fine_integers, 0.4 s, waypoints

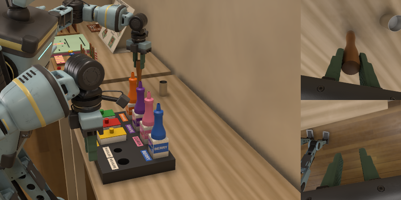R 349 -433 293, 0 0 -100, 34 -94 0, 31. L 419 522 156, 0 1 -100, 83 -55 -1, 27. Base. Camera 513 -1266 829, -2 90 -43, 100 2 -1
34861,-43315,29254,30908,5425,54,3073,41896,52249,15599,-27587,-14788,-38,2712,0,0,0

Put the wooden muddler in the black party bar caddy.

34862,-43315,29254,30908,5426,56,3073,40279,47458,19277,-27647,-14657,-20,2213,0,2,-2
